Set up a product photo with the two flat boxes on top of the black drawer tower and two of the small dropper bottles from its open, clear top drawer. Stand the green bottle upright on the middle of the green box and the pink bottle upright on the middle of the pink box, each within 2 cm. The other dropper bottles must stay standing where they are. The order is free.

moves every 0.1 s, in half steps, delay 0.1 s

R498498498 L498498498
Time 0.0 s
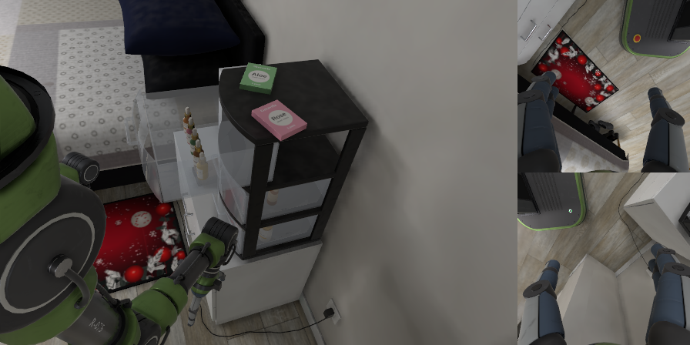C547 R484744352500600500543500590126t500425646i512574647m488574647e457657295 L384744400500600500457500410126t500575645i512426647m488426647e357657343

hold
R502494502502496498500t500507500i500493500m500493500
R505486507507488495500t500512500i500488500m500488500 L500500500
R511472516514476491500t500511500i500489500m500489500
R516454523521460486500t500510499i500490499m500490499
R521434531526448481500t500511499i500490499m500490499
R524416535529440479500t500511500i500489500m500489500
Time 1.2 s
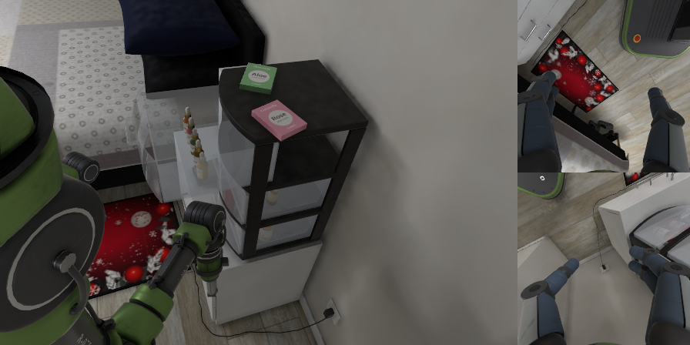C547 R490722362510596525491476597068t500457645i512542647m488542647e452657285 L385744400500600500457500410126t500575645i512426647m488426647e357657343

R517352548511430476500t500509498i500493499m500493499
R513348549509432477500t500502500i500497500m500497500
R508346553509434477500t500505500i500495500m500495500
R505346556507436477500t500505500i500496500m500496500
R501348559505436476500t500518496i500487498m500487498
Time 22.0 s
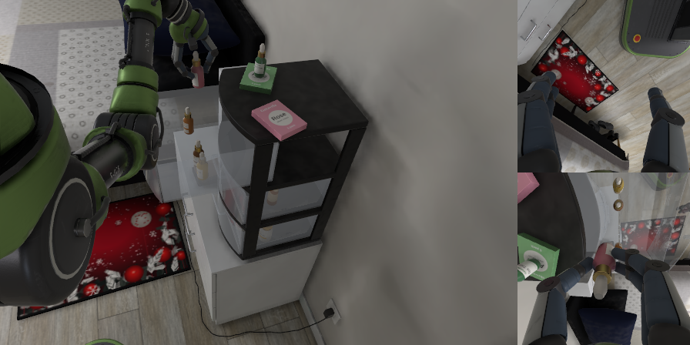C547 R472626452513599505407514467024t500479645i512519646m488520646e451614367 L384744400500600500457500410126t500575645i512426647m488426647e357657343

R639500444
R639508444
R639510444500500500500
R637512443
R635510445
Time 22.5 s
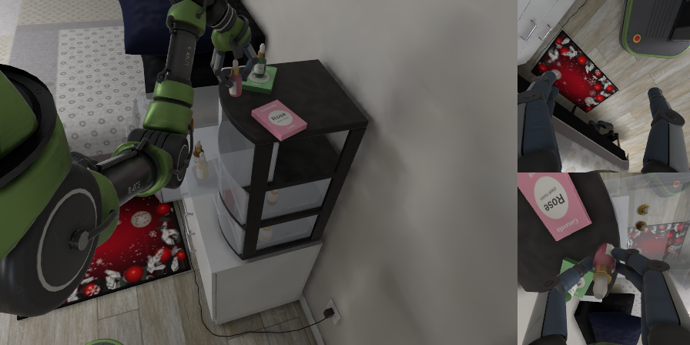C547 R498625443513599505407514466023t500479645i512519646m488520646e464619363 L384744400500600500457500410126t500575645i512426647m488426647e357657343

R626510449
R607506456
R584506466
R558504475
R536502483
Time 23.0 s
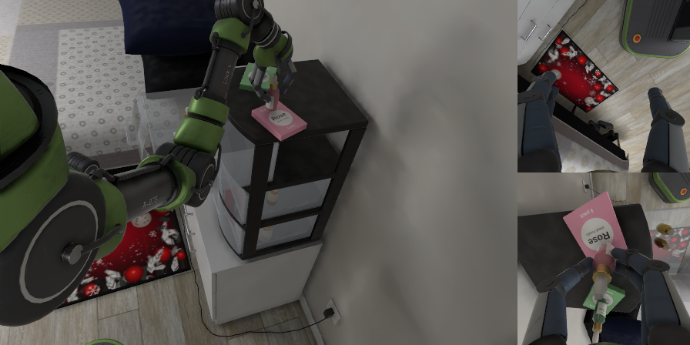C547 R521627434513599505407513466023t500479645i512519646m488520646e475623357 L385744400500600500457500410126t500575645i512426647m488426647e357657343

R520500490
hold
hold
hold
hold
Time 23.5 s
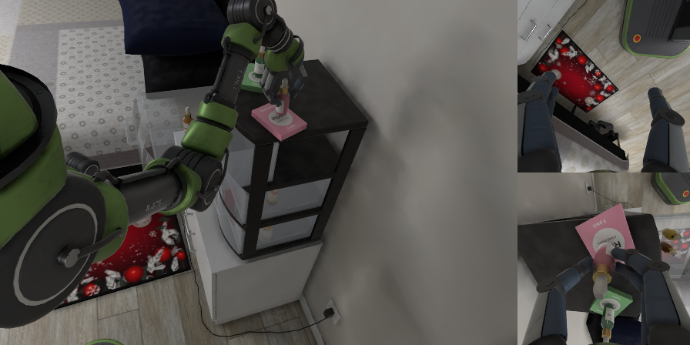C547 R526627432513599505407514466023t500479645i512519646m488520646e478623356 L385744400500600500457500410126t500575645i512426647m488426647e357657343

hold
hold
R496496497
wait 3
R498498498
hold
hold
R498500498
R499504496502500502500
R497508495501500504500
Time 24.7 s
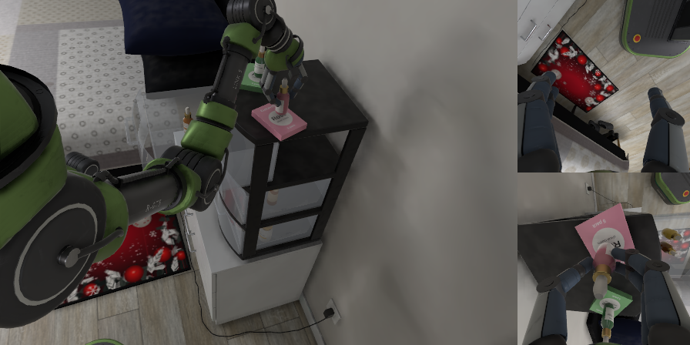C547 R525627432513599505407514467023t500479645i512519646m488520646e478623356 L385744400500600500457500410126t500575645i512426647m488426647e357657343

R499510494501500506500
R499510494501500506500t500511497m500488496
R499510494501500506500
R499510494501500506500
R499510496
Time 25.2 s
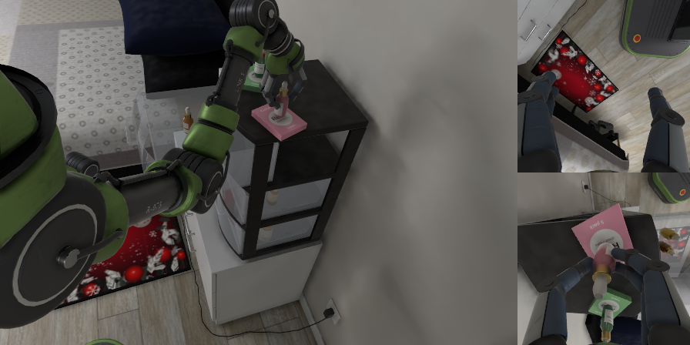C547 R525629432510599505406511467024t500478645i512519646m488520646e478624355 L385744400500600500457500410126t500575645i512426647m488426647e357657343

R499508496
hold
R498502498
hold
hold
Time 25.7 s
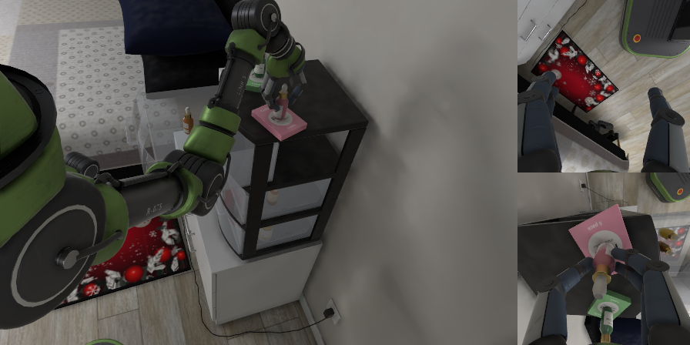C547 R525631431508600505406509467024t500478645i512519646m488520646e479624355 L384744400500600500457500410126t500575645i512426647m488426647e357657343

Rt500506498i500495499m500494498
Rt500499500i500499500m500499500
Rt500498500i500501500m500502500
Rt500497500i500503500m500503500
Rt500497500i500504500m500504500
Rt500493500i500510500m500509500
Ri500509500
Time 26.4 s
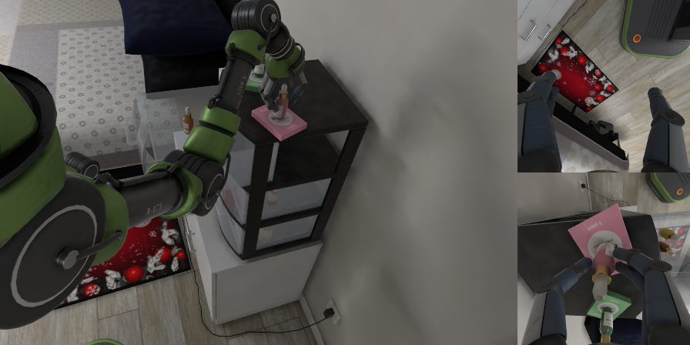C547 R525631431508600505406509467031t500474645i512522646m488523647e479624355 L385744400500600500457500410126t500575645i512426647m488426647e357657343

Rt500495500i500507500m500506500
hold
hold
R498492498
R498484498
R498466498
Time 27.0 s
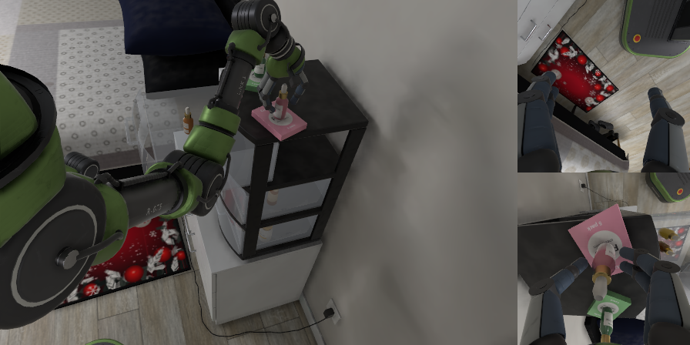C547 R525631431508600505406509467045t500468645i512530646m488531647e479624355 L384744400500600500457500410126t500575645i512426647m488426647e357657343

R499444496
R497418495
R493394495
R476384489
R451386480
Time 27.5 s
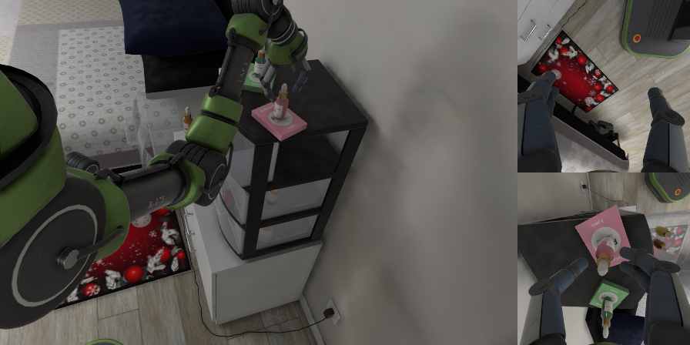C547 R525620431508600505406509467045t500468645i512530646m488531647e480620358 L385744400500600500457500410126t500575645i512426647m488426647e357657343

R421406468502500498500
R398434460503498496500
R385462455505496493500
R386480455508494489500
R402488460511494488500
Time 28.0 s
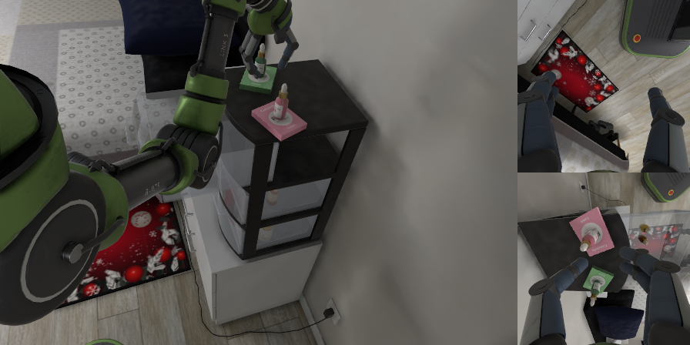C547 R511604426509599507407511466045t500468645i512530646m488531647e474616363 L385744400500600500457500410126t500575645i512426647m488426647e357657343

R425492467510496490500
R450494476505498493500
R472496486503498496500
hold
R495500495
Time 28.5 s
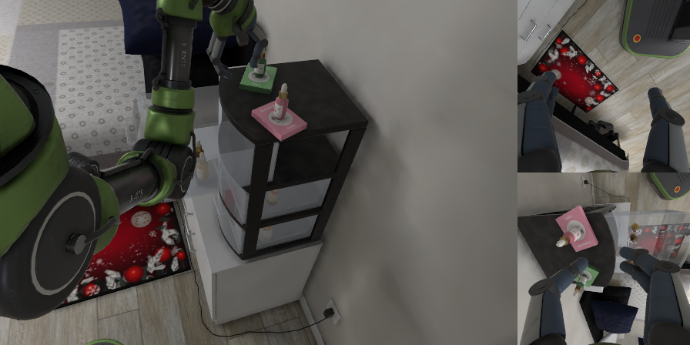C547 R497602421515598513409519464045t500468645i512530646m488531647e465623360 L384744400500600500457500410126t500575645i512426647m488426647e357657343

R499500496
hold
hold
hold
hold
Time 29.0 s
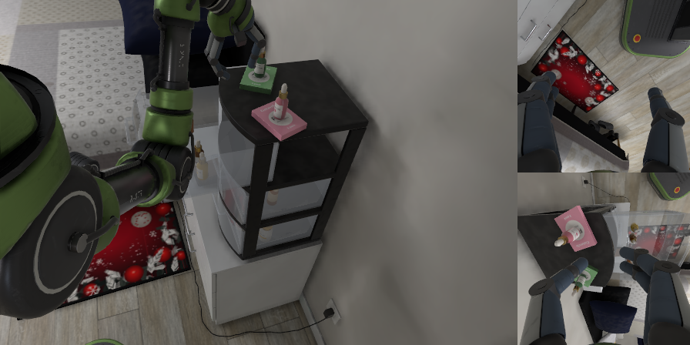C547 R496602421516598513409519464045t500468645i512530646m488531647e464623360 L384744400500600500457500410126t500575645i512426647m488426647e357657343

hold
hold
hold
hold
hold
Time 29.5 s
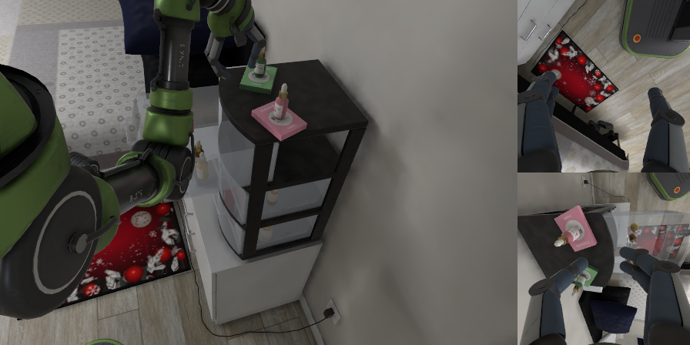C547 R496602421515598513409519464045t500468645i512530646m488531647e464623360 L384744400500600500457500410126t500575645i512426647m488426647e357657343

done
